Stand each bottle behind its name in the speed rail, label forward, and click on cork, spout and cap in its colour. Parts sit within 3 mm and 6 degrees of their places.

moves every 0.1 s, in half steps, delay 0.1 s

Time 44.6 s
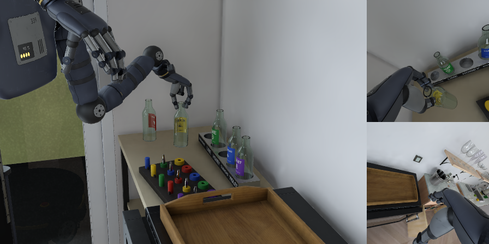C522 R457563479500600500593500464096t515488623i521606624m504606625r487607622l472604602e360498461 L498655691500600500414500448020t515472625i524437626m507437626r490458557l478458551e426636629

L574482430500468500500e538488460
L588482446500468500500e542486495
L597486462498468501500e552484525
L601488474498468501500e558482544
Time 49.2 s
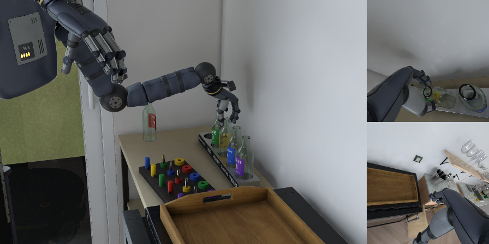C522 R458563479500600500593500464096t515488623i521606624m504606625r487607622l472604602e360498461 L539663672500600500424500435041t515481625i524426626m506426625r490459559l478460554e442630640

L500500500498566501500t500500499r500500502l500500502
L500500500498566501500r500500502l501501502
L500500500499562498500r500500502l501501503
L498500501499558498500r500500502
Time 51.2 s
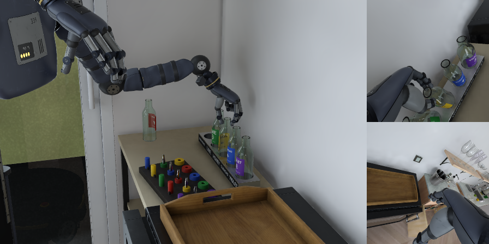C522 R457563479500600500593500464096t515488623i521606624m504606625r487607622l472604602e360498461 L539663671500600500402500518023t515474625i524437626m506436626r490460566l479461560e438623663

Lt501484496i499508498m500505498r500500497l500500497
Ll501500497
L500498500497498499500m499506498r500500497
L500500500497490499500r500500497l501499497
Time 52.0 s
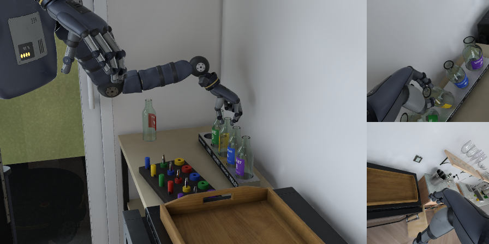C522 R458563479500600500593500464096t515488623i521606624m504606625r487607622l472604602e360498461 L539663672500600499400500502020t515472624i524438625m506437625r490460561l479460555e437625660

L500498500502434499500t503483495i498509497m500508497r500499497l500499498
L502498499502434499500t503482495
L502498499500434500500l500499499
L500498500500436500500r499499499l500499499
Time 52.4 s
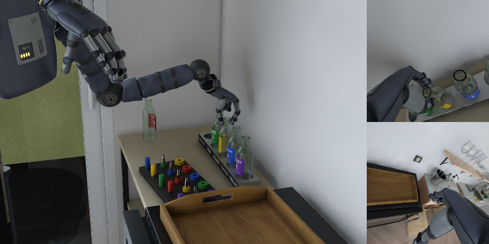C522 R458563479500600500593500464096t515488623i521606624m504606625r487607622l472604602e360498461 L539663671500600499410500457020t515472624i524438625m506437625r490459557l479460552e439629648

L500498500501440502500
L500498500501452502500
L502498499500468500500r500499499
L500498500502484499500
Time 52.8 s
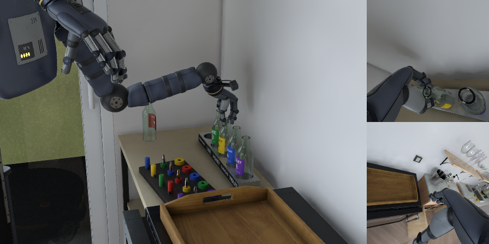C522 R458563479500600500593500464096t515488623i521606624m504606625r487607622l472604602e360498461 L539663671500600499436499423020t515472624i524438625m506437625r490458556l478459551e445629637

hold
hold
hold
hold
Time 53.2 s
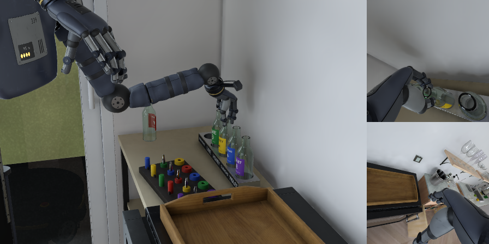C522 R458563479500600500593500464096t515488623i521606624m504606625r487607622l472604602e360498461 L539663671501600500442500419020t515472624i524438625m506437625r490457556l478459551e446629635

hold
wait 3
L500496500499496503500
L499498498501492502500
L499500498500492500500
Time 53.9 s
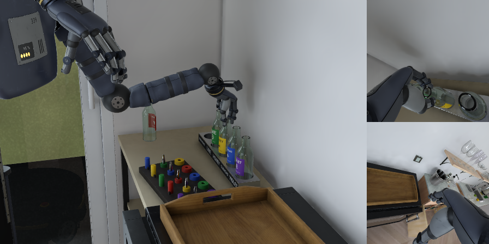C522 R458563479500600500593500464096t515488623i521606624m504606625r487607622l472604602e360498461 L539663671500600500442500418020t515472624i524438625m506437625r490457556l478459551e446629635

L499502498t501487496i499507498m500506498
Lt500495499i500502499m500502499
L500498500t500501500i500499500m500499500
Lt500502500i500498500m500498500
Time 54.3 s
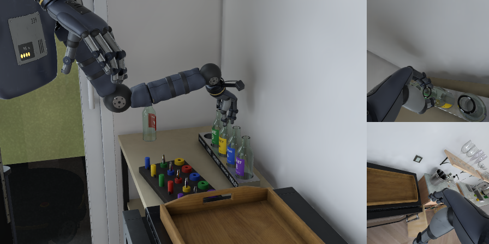C522 R458563479500600500593500464096t515488623i521606624m504606625r487607622l472604602e360498461 L539663671500600500445500416021t515473624i525437625m506436625r490457556l478459551e447628634

L498494501t500503500i499497500m500497500
L498480501t500504500i500496500m500496500
L498464501t500508500i500489500m500490500r500500503l500500503
L493448504500496500500t500506500r500501504l500501503
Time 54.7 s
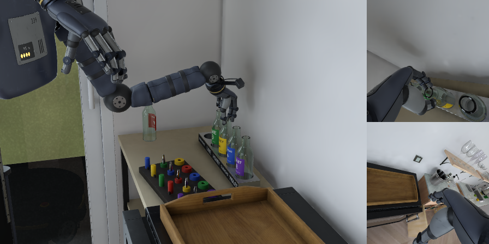C522 R458563479500600500593500464096t515488623i521606624m504606625r487607622l472604602e360498461 L539660671500600500445500416029t515477625i524433625m506432625r490457556l478459551e447628634

L482440514500490500500i499493500r500502507l501502506
L460446532500484500500r500501504
L438460548501480502500r500499504l500500503
L420476559501478502500r500500502l500500502
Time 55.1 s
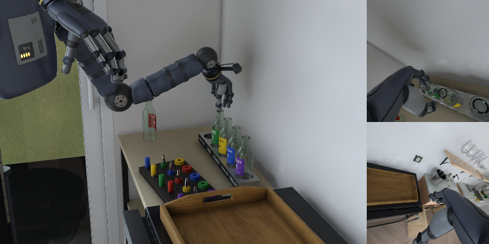C522 R458563479500600500593500464096t515488623i521606624m504606625r487607622l472604602e360498461 L533649676500600500452500412042t515482625i523425625m506424625r490459563l479461557e448628635

L415486563500476500500r500500502l500500502
L415496563500476500500
L415500561501476502500r500501501
L415502561501476502500r500501501
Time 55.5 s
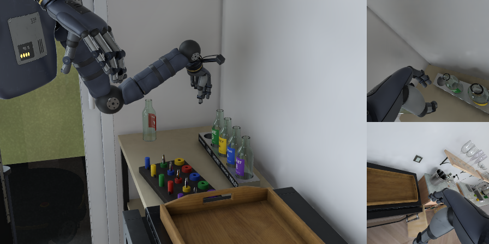C522 R457563479500600500593500464096t515488623i521606624m504606625r487607622l472604602e360498461 L515646689500600500468500405042t515482625i523425625m506424625r490459565l478460559e440631638

L417504563501476502500
L417504563500478500500e461508521
L415504563500478500500e459506522
L415504563500476500500e464504518
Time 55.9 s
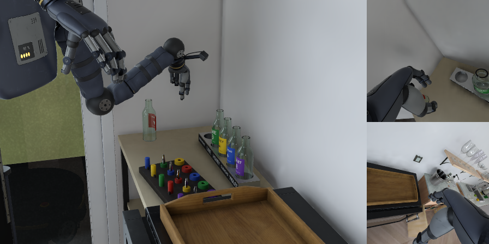C522 R458563479500600500593500464096t515488623i521606624m504606625r487607622l472604602e360498461 L497647703500600500485500401042t515482625i523425625m506424625r490460566l478460559e431633641

L415506561501476502500
L415508561501476502500
L417510563501476502500
L420514559500478500500
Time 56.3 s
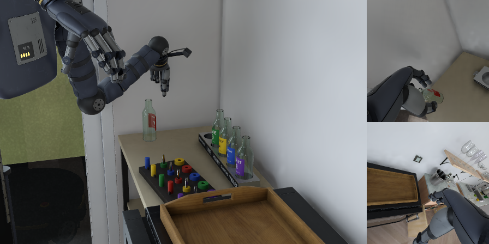C522 R457563479500600500593500464096t515488623i521606624m504606625r487607622l472604602e360498461 L479648716500600499502499400042t515482625i523425625m506424625r490460566l478460559e424634645

L427518553500480500500
L447522538500484500500
L468522525501490502500
L487516511
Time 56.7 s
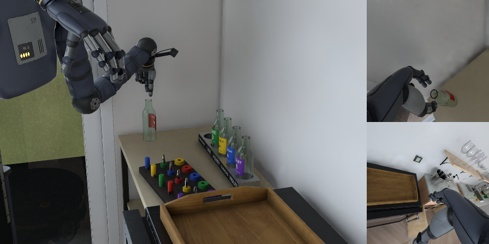C522 R457563479500600500593500464096t515488623i521606624m504606625r487607622l472604602e360498461 L466652726500600499516499401042t515482625i523425625m506424625r490460566l478460559e419634647

hold
hold
hold
L500510500502500499500e489502499
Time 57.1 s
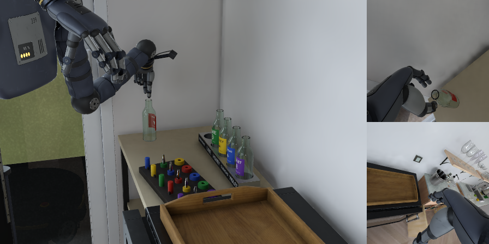C522 R458563479500600500593500464096t515488623i521606624m504606625r487607622l472604602e360498461 L465654727500600499516499401042t515482625i523425625m506424625r490460566l478460559e418634647

L500522500
L500534500
L500540500t500495500i500504500m500504500
L500536500i500505500m500505500
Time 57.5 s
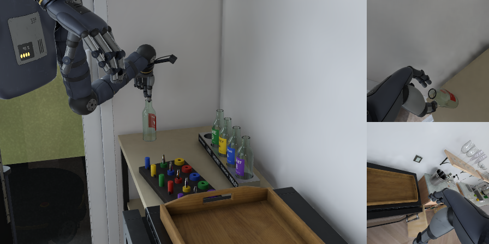C522 R457563479500600500593500464096t515488623i521606624m504606625r487607622l472604602e360498461 L465659727500600500516500401042t515482625i523425625m506424625r490460566l478460559e417635646

L500528500t500495500i500505500m500505500
L500514500t500495500i500505500m500505500
Lt500496500i500505500m500505500
Lt500495500i500505500m500505500
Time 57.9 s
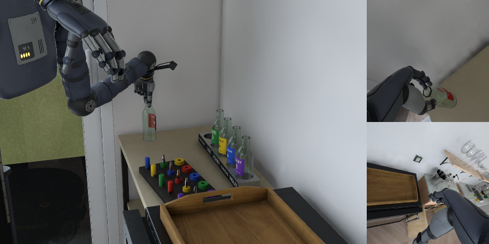C522 R458563479500600500593500464096t515488623i521606624m504606625r487607622l472604602e360498461 L465664727500600500516500401029t515475625i523431626m506431625r490460566l478460559e416635644

L500500500t500495500i500505500m500505500
Lt500495500i500505500m500505500
Lt500498500i500501500m500501500
Lt501492498i500503499m500503499r500500499
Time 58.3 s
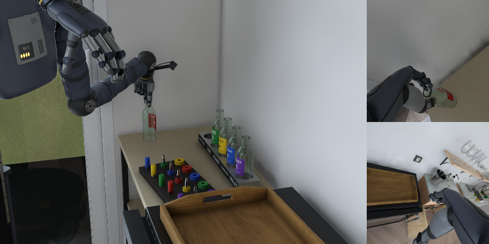C522 R457563479500600500593500464096t515488623i521606624m504606625r487607622l472604602e360498461 L465664727500600500516500401023t515473625i524436626m506435626r490460566l478460559e416635644

Lt501485495i499506497m500505497r500500497l501500498
Lt502482494i499509497m500508496
Lr500500497l501500497
L500498500500502500500t501483495i499509498m500509497r500500497
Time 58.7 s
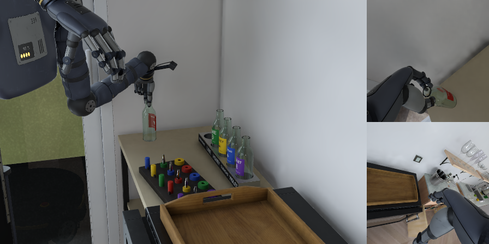C522 R458563479500600500593500464096t515488623i521606624m504606625r487607622l472604602e360498461 L465664727500600500516500401020t515471624i524436625m506435625r490460563l479460557e416635644

L506488500500508500500l500500498
L516476497502518499500r500500497l500500498
L534470493502536499500
L551472490500552500500r500499497l500499498
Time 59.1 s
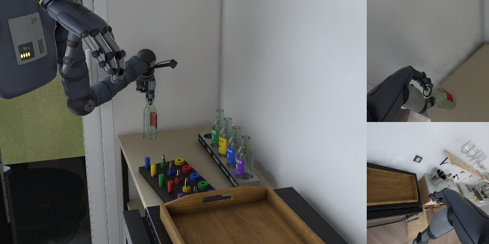C522 R458563479500600500593500464096t515488623i521606624m504606625r487607622l472604602e360498461 L467661726500600501507501400020t515471624i524436625m506436625r490460560l479460555e415635645

L561476487500562500500
L567478487500566500500t502483495i498509497r500499498l500499498
L567480487500568500500
L569482486499568498500e488480554
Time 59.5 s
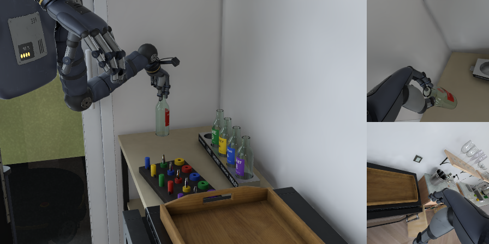C522 R458563479500600500593500464096t515488623i521606624m504606625r487607622l472604602e360498461 L481656724499600501462501407020t515471624i524436625m506436625r490459557l478459553e412634651

L569484486497568499500r499499499l500499499
L569482486500568500500
L569482486499566498500
L570484483499566498500r500498499l500500499
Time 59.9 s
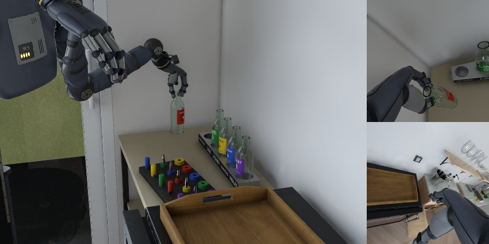C522 R457563479500600500593500464096t515488623i521606624m504606625r487607622l472604602e360499461 L495653721499600501422500437020t515471624i524437625m506436625r490458556l478458552e411629663

L571484485499568498500
L569486486500568500500
L569486486500568500500
L571488485497566499500
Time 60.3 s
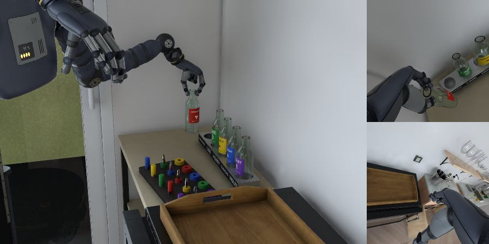C522 R458563479500600500593500464096t515488623i521606624m504606625r487607622l472604602e360499461 L510651717499600501402500481020t515471624i524437625m506436625r490457556l478458551e418621675

L571492485497564499500
L565496487499560498500
L549504490499546498500
L532510494500530500500
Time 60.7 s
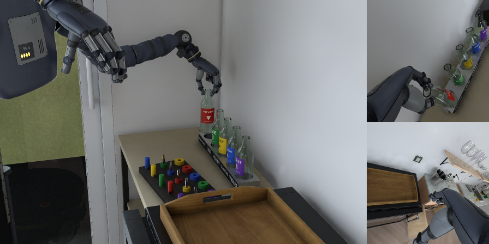C522 R458563479500600500593500464096t515488623i521606624m504606625r487607622l472604602e360499461 L524650714500600501403500526020t515471624i524437625m506436625r490457556l478458551e432610683

L513508496500514500500
L504500499
hold
hold
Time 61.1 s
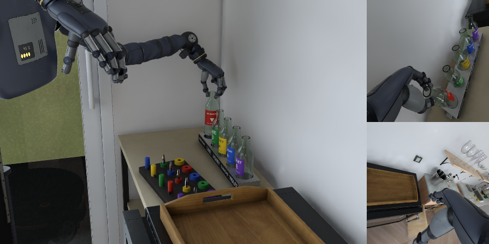C522 R458563479500600500593500464096t515488623i521606624m504606625r487607622l472604602e360499461 L527651714500600500406500535020t515471624i524437625m506436625r490457556l478458551e439606684

hold
L500504500
L500508500
L500510500
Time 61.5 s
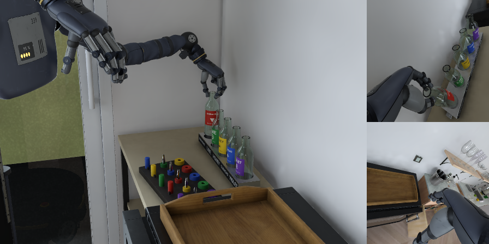C522 R458563479500600500593500464096t515488623i521606624m504606625r487607622l472604602e360499461 L527652714500600500406500535020t515471624i524437625m506436625r490457556l478458551e439606684

L500508500
L500510500
L499510498
L499510498
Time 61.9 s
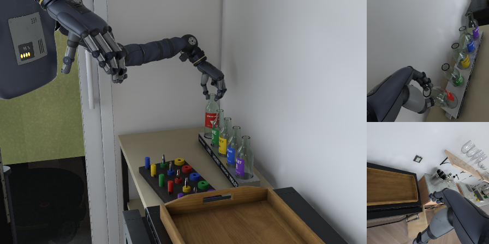C522 R458563479500600500593500464096t515488623i521606624m504606625r487607622l472604602e360498461 L527655714500600500406500535020t515471624i524437625m506436625r490457556l478458551e439606683

L500510500
L500510500
L499510498
L499510498t503483495m500509496
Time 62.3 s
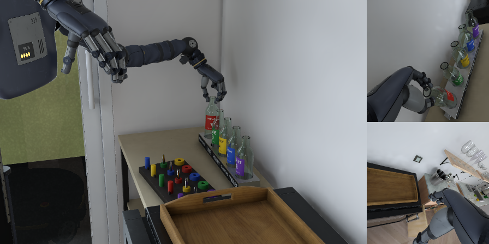C522 R458563479500600500593500464096t515488623i521606624m504606625r487607622l472604602e360499461 L527657714500600500406500535020t515471624i524437625m506436625r490457556l478458551e440607683

L500510500
L500508500
L498508501
L498510501
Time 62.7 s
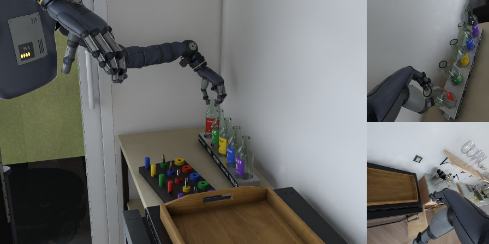C522 R458563479500600500593500464096t515488623i521606624m504606625r487607622l472604602e360499461 L527659714500600500406500535020t516471624i524436625m506436625r490457556l478458551e440607682

L499510498
L499508498
L500508500
L500506500
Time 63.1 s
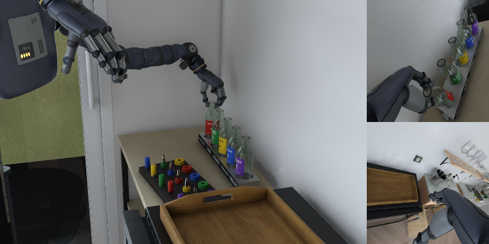C522 R458563479500600500593500464096t515488623i521606624m504606625r487607622l472604602e360499461 L527662714500600500406500535020t516471624i524436625m506436625r490457556l478458551e440608682

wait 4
L500500500
hold
L498500501
hold
hold
L500502500498502501500t501484496i498508498m500507498
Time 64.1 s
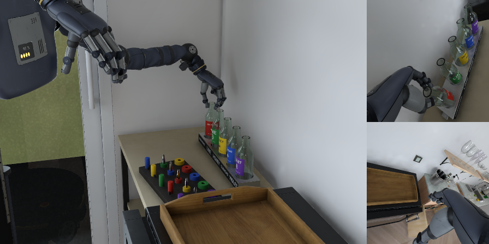C522 R458563479500600500593500464096t515488623i521606624m504606625r487607622l472604602e360499461 L527663714500600500406500535020t516471624i524437625m506436625r490457556l478458551e441608681

L500504500t500493498i499504499m500503499
Lt500501500i500499500m500499500
L500502500500496500500t500502500i500498500m500498500
L500502500500482500500t500502500i500497500m500497500
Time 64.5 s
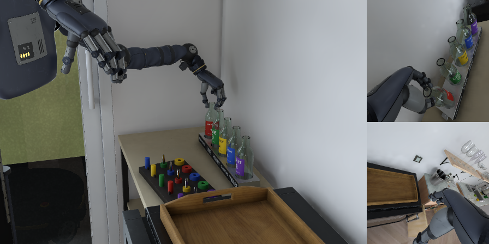C522 R457563479500600500593500464096t515488623i521606624m504606625r487607622l472604602e360498461 L527663714500600500407500536022t516472624i524436625m506436625r490457556l478458551e441607682

L500502500500466500500t500503500i500496500m500496500
L499500498500456500500t500509500i500490500m500491500r500501502l500501501
L499498498500450500500t500508500r500502506l501502505
L500498500500444500500t499505500i500494500r500502504l501501504e476534472
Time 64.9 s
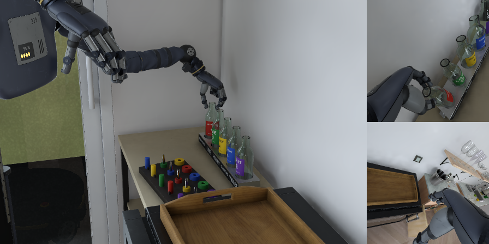C522 R458563479500600500593500464096t515488623i521606624m504606625r487607622l472604602e360499461 L527663714500600500401500515031t516476625i524431625m506430625r490457556l478458551e436612680

L500500500500440500500r500502506l501502504
L500500500500436500500r500501505l501501505
L500500500500434500500r500501505
L500500500500434500500r500500502
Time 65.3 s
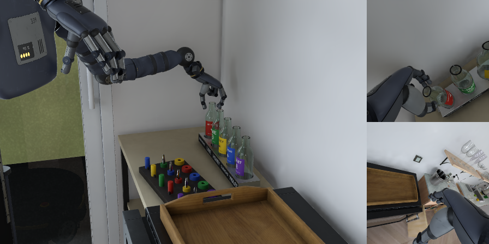C522 R457563479500600500593500464096t515488623i521606624m504606625r487607622l472604602e360498461 L527663714500600499404500472042t515482625i524425625m506425625r490460563l479461557e433618674

L499500498501436502500r500500501
L502500499501442502500
L502500499500448500500
L500500500500452500500
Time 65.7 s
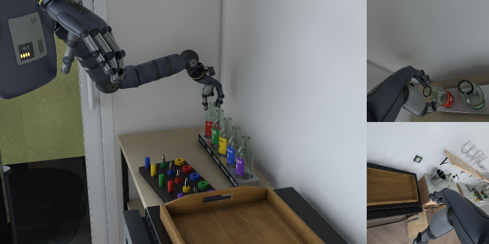C522 R457563479500600500593500464096t515488623i521606624m504606625r487607622l472604602e360498461 L527663714500600499426500433042t515482625i524425625m506425625r490460566l479461559e436623665

L500500500501458502500
L500500500501474502500
hold
hold
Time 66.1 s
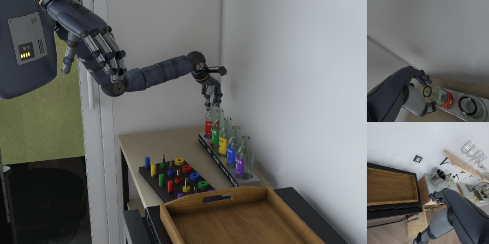C522 R458563479500600500593500464096t515488623i521606624m504606625r487607622l472604602e360498461 L527663714500600499449499414042t515482625i524425625m506425625r490460566l479461559e441624659

hold
L501498502t500495500i500505500m500505500
L501498502502500499500
Lt500495500i500505500
L500500500t500495500i500505500m500505500
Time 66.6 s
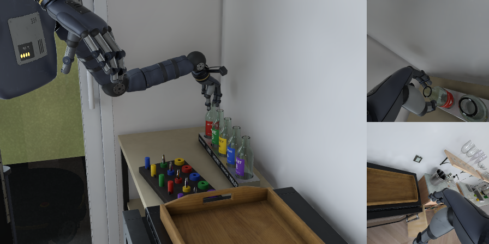C522 R457563479500600500593500464096t515488623i521606624m504606625r487607622l472604602e360498461 L527663714500600500449500414035t515478625i524428625m506429625r490460566l479461559e441624659

Lt500496500i500505500m500505500
Lt500495500i500505500
Lt500495500i500505500m500505500
Lt500495500i500505500m500505500
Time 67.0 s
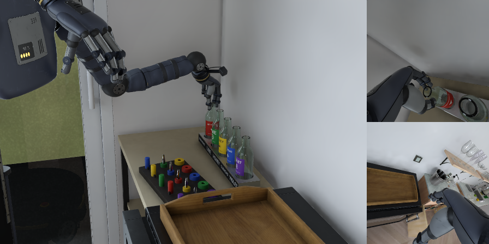C522 R457563479500600500593500464096t515488623i521606624m504606625r487607622l472604602e360498461 L527663714500600500449500414025t515474625i524434625m506434625r490460566l479461559e441624659

Lt500499500i499501500m500501500
Lt500492498i499503499m500502499
Lt501485496i499506498m500504498r500500497l500500498
Lt502481494i499509497m499507497l501500497
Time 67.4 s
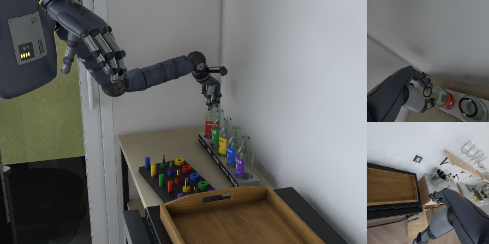C522 R458563479500600500593500464096t515488623i521606624m504606625r487607622l472604602e360498461 L527663714500600500449500414023t515473625i524435626m506435626r490460566l479461559e441624659

L500500500500502500500r500500497
L500500500500512500500t502482494i498510497m500509496r500500497l501499497
L500500500500524500500t502483495m500509497r500500497
L500500500500540500500l500500498
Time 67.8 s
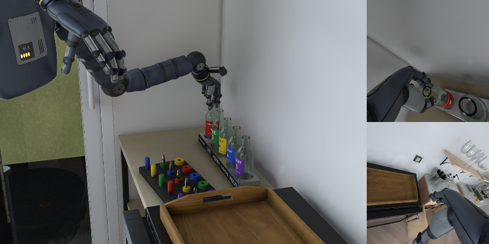C522 R458563479500600500593500464096t515488623i521606624m504606625r487607622l472604602e360498461 L527663714500600500446500416020t515470624i524436625m506436625r490460562l479461556e441624660

L500500500500554500500r500500497l500500498
L500500500500564500500
L500500500500568500500
L501500502500568500500r500499498l500499498
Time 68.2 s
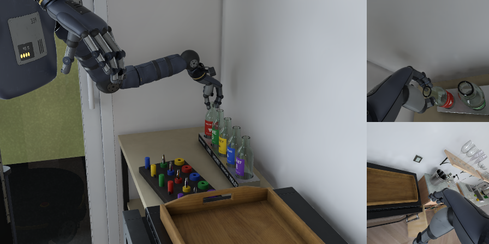C522 R457563479500600500593500465096t515488623i521606624m504606625r487607622l472604602e360498461 L527663714500600501419500441020t515471624i524436625m506436625r490460559l479460553e435622667

L500500500500568500500
L500500500498568501500
L500500500498568501500r499499499l500499499
L500500500498566501500
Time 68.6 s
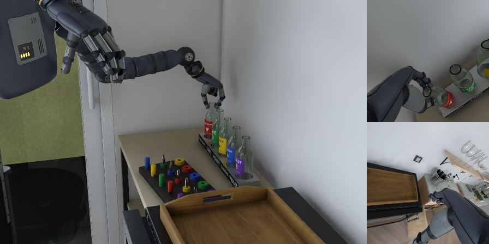C522 R457563479500600500593500464096t515488623i521606624m504606625r487607622l472604602e360499461 L527663714500600501401500487020t515471624i524436625m506436625r490459557l479459552e433616677

L500500500499560498500
L500498500499548498500r500498499
L500498500500534500500
L499500498500518500500
